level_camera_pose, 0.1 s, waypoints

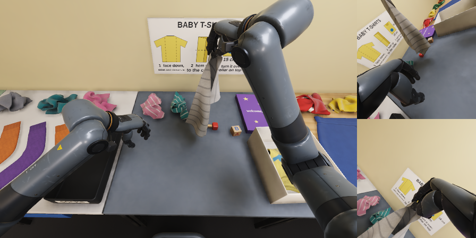R 110 226 471, -14 91 40, -31 -42 85, 0, tips 16 44 121, 24 57 124, 6 57 123, -13 53 121. L -145 467 311, 1 100 -1, -67 0 -74, 36, tips 16 -20 124, 26 -72 125, 6 -73 125, -15 -73 121. Base. Head 0 49. Camera 659, 0 75 66, 100 0 0
R528557368486591540469458585000t500500500i500500500m500500500r500500500 L464617328501600499433500426036t500500500i500500500m500500500r500500500 B500500500 E500500

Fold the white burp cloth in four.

R520556356486591539468458585000t504523488i499483493m500493497r500501500 L464617328501600500433500426035i500501500m500501500 E496501
